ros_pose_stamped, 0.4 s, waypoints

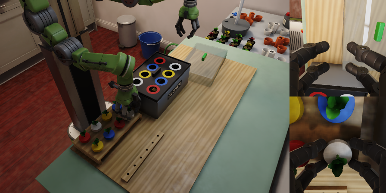R 508 -199 70, 0 0 -100, 0 100 0, 33, tips 18 -24 146, 18 25 146, -18 24 147, -18 -25 147. L 502 312 199, 0 0 -100, 100 8 0, 25, tips 19 20 146, 18 -20 146, -18 -21 146, -18 21 146. Base. Camera 934 -642 774, -43 56 -71, 82 58 -3
right_pose: {position: {x: 0.5084, y: -0.1990, z: 0.0695}, orientation: {x: 0.000, y: -1.000, z: 0.001, w: 0.002}}
right_gripper: {position: 0.0333}
right_thumb: {thumb_x: 0.0181, thumb_y: -0.0242, thumb_z: 0.1464}
right_index: {index_x: 0.0184, index_y: 0.0252, index_z: 0.1462}
right_middle: {middle_x: -0.0184, middle_y: 0.0244, middle_z: 0.1467}
right_ring: {ring_x: -0.0184, ring_y: -0.0248, ring_z: 0.1466}
left_pose: {position: {x: 0.5016, y: 0.3115, z: 0.1991}, orientation: {x: -0.677, y: -0.736, z: 0.001, w: 0.001}}
left_gripper: {position: 0.0247}
left_thumb: {thumb_x: 0.0186, thumb_y: 0.0203, thumb_z: 0.1461}
left_index: {index_x: 0.0184, index_y: -0.0204, index_z: 0.1463}
left_middle: {middle_x: -0.0184, middle_y: -0.0207, middle_z: 0.1463}
left_ring: {ring_x: -0.0184, ring_y: 0.0208, ring_z: 0.1463}
base: {forward: 0.0000, left: 0.0000, turn_left: 0.000}

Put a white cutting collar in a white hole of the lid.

right_pose: {position: {x: 0.5092, y: -0.1987, z: 0.0714}, orientation: {x: 0.000, y: -1.000, z: 0.001, w: 0.001}}
right_gripper: {position: 0.0253}
right_thumb: {thumb_x: 0.0181, thumb_y: -0.0230, thumb_z: 0.1465}
right_index: {index_x: 0.0184, index_y: 0.0192, index_z: 0.1462}
right_middle: {middle_x: -0.0184, middle_y: 0.0224, middle_z: 0.1458}
right_ring: {ring_x: -0.0184, ring_y: -0.0173, ring_z: 0.1466}
left_pose: {position: {x: 0.5018, y: 0.3116, z: 0.1989}, orientation: {x: -0.677, y: -0.736, z: 0.001, w: 0.001}}
left_thumb: {thumb_x: 0.0186, thumb_y: 0.0204, thumb_z: 0.1461}
left_index: {index_x: 0.0184, index_y: -0.0205, index_z: 0.1462}
left_middle: {middle_x: -0.0184, middle_y: -0.0208, middle_z: 0.1463}
left_ring: {ring_x: -0.0184, ring_y: 0.0210, ring_z: 0.1463}
base: {forward: 0.0000, left: -0.0001, turn_left: 0.000}
